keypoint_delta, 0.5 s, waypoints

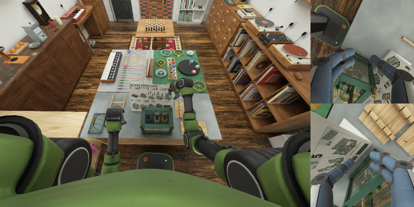R 151 737 513, 0 100 4, 67 3 -74, 30, tips 0 -24 145, 12 23 147, -12 23 147. L -243 728 289, 1 100 0, -41 1 91, 30, tips 0 25 145, 12 -23 147, -12 -23 147. Base. Camera 986, 0 86 51, 100 0 0

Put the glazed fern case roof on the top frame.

R501504502502500499496501505t500500500i500500500m500500500 L319542536470499481525500519t500501500i500500500m500499500 B500500500
